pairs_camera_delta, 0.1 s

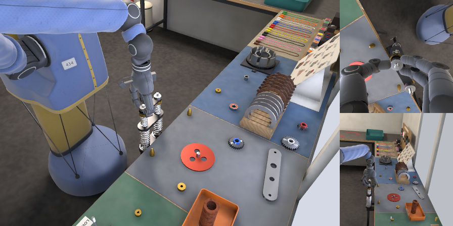R -99 -14 952, -3 73 68, -44 -62 65, 19, tips 0 -23 158, 15 18 160, -15 18 160. Base. Camera 782, 3 -73 -68

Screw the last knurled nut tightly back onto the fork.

position x=+0 y=+0 z=-1 rotation rx=-0.7 ry=+17.2 rz=+16.0 grip=-14 thumb thumb_x=+0 thumb_y=+6 thumb_z=-3 index index_x=+0 index_y=-6 index_z=-2 middle middle_x=+0 middle_y=-6 middle_z=-3 | base forward=+0 left=+0 turn_left=+0.0
